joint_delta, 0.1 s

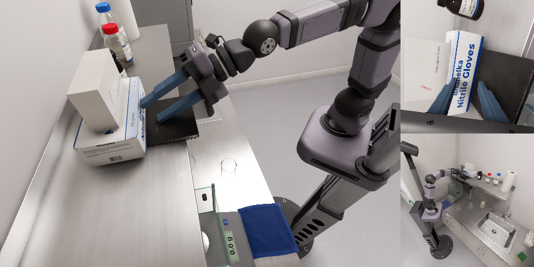R joints -50 8 90 0 17 90, 462 483 1460, 58 70 -43, -27 -33 -90, 49. Torso joints 984. Camera 160 688 1763, 42 -50 -76, -82 -57 -7

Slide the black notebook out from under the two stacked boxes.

R495541384489672511506
